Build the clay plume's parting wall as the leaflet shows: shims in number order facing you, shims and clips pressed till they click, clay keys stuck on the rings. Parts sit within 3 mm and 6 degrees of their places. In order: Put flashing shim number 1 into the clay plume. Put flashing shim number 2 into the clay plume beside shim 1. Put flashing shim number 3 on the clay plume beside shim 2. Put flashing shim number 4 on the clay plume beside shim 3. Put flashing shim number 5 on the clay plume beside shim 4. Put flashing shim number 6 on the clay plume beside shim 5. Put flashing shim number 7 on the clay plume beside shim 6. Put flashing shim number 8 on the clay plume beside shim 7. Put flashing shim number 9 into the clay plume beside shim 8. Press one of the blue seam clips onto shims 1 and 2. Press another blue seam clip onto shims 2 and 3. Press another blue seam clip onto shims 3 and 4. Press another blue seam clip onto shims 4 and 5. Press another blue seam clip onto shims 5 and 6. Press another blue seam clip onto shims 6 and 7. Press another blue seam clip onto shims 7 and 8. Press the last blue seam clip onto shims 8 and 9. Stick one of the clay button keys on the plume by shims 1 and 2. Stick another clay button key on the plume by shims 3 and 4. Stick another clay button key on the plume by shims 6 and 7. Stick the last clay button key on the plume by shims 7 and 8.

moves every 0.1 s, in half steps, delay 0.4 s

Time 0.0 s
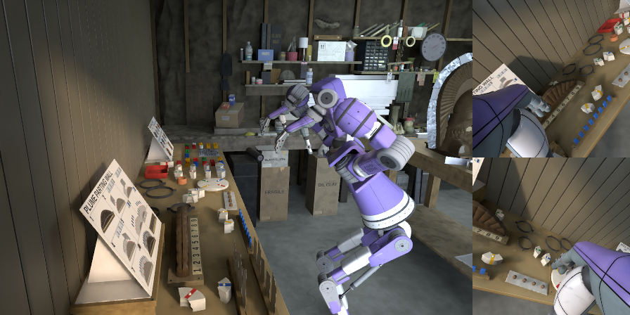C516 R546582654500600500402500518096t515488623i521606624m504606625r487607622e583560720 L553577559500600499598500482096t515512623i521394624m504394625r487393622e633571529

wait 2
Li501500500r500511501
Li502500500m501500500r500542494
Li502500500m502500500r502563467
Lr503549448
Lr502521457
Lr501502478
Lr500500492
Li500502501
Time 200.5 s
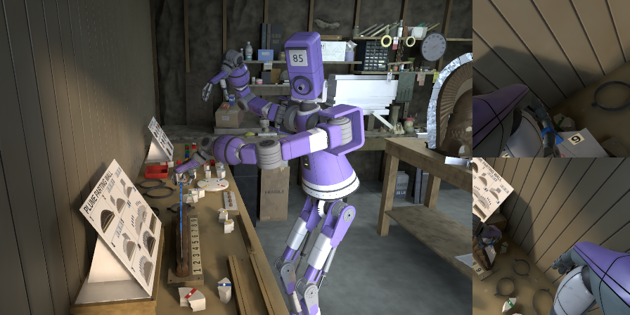C516 R474545681500600499410500457096t515488623i521606624m504606625r487607622e514554735 L440630597489599497596511524000t518462604i519445609m506456563r490457556e529581558

L503496501t501492496i501509494
Lt500499500i500501500
L502494499t500501500i501500500
L502492499t500502500i500498500
L503476501t500503500i500498499
L509460503t500503500i500498499
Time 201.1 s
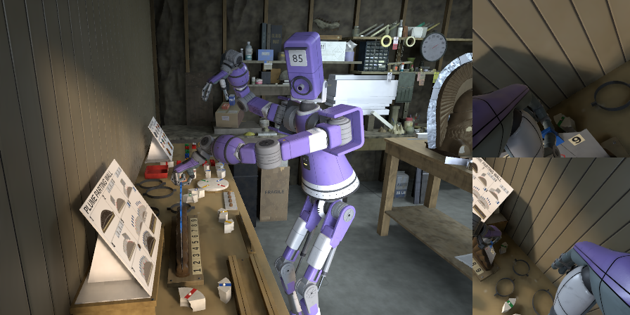C516 R474544681500600499410499457096t515488623i521606624m504606625r487607622e514554735 L440629597489599497596511524000t517462605i519446609m506456563r490457556e529581558

L523448509t500508500i499491498m500501504r500501503
L534448516t500512502i499486499m500501507r500502506
L538458518t499516503i498484499m500501507r500503507e505476482
L536472515t498514503i498487499m500500506r500501505
L522488507t498508500m500500504r500500504
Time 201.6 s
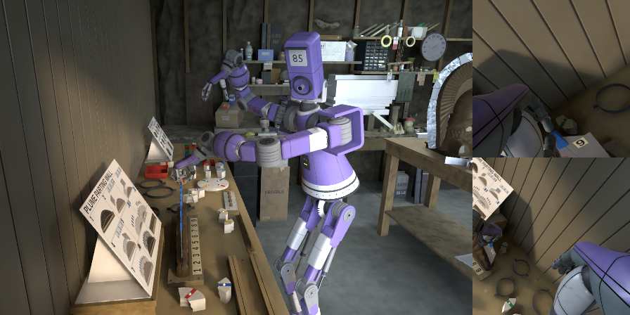C516 R474544681500600499410499457096t515488623i521606624m504606625r487607622e514554735 L441624598489599497596512524001t517465605i519443609m506456563r490457556e529578556

L507496503
Lt501500499
Lm500500501
B500500499
B498500493
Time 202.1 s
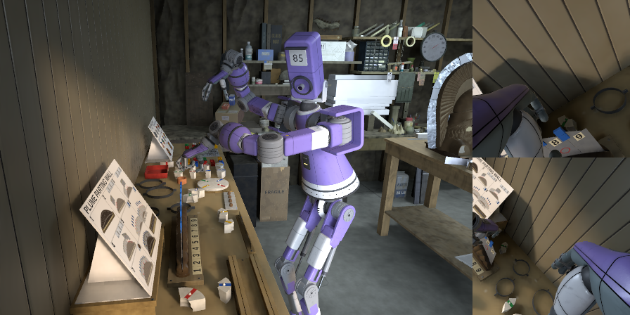C516 R474544681500600499410499457096t515488623i521606624m504606625r487607622e514554735 L450614601489599497596512524030t515484608i516422607m506457573r490459564e530574552

B496499480
B493499466
B490498452
B488498442
B486498435
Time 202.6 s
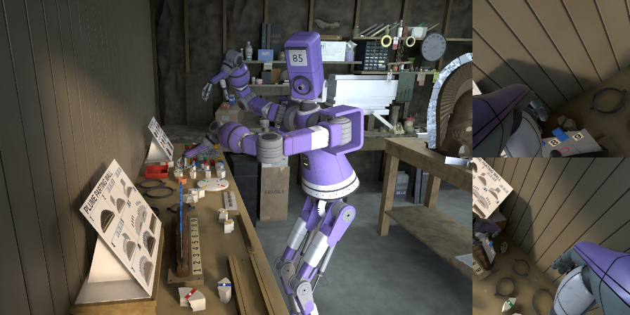C516 R474544682500600499409499458096t515488623i521606624m504606625r487607622e515554736 L450614603489599497597511523030t516484607i516422607m506457574r490459565e530574553

B485498430
B485498428
B485498428
B486498432
B488498440
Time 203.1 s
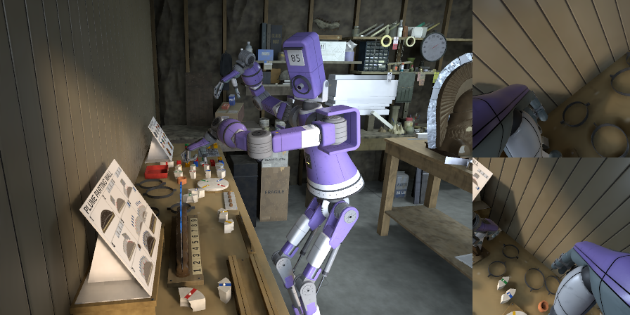C516 R490544706500600499403499476096t515488623i521606624m504606625r487607622e540554751 L452614633489599499599511504030t516484607i516422607m506457574r490459565e521574569

B490499450
B492499462
B495499476
B498500490
L497502499
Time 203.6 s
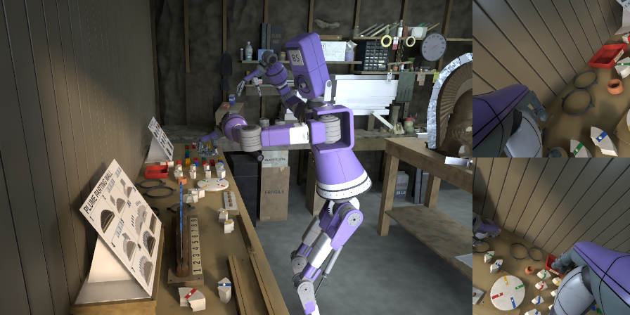C516 R520544733499600499400499502096t515488623i521606624m504606625r487607622e579554764 L463614672489599502597511479030t516484607i516422607m506457574r490459565e513574593

hold
hold
hold
hold
L501506502500502500500
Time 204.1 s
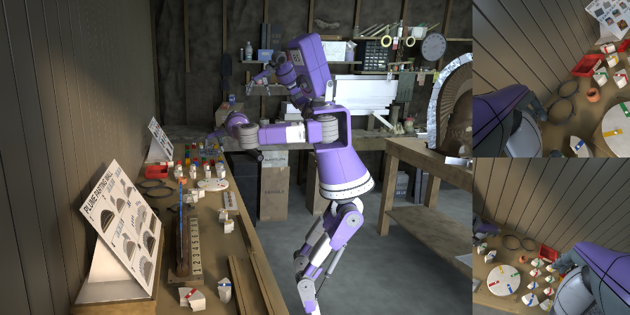C516 R530544740499600499400499510096t515488623i521606624m504606625r487607622e592554765 L469614684489599503595511471030t516484607i516422607m506457574r490459565e512574600

L505518504497508499500e504520502
L511536510494516502500e507540503
L517554515491524504500e510558505
L522570519489532505500e519576507
L529578519487536506500e530588506
